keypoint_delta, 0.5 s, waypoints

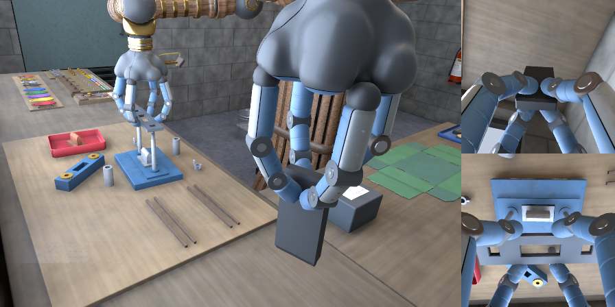R -218 322 856, 0 100 0, -21 0 -98, 59, tips 0 -40 178, 39 -2 177, -2 39 178, -39 3 177. L 92 170 287, 0 100 1, 99 0 15, 17, tips 0 18 178, 17 3 177, -4 -18 178, -19 -4 177. Base. Camera 1362, 3 44 90, 100 -7 0

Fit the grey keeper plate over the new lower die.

R500565505500501483503500514t500511496i488512495m512488495r513487495 L500498500486499499515499503t497484491i485486491m515520488r517515489 B500500500
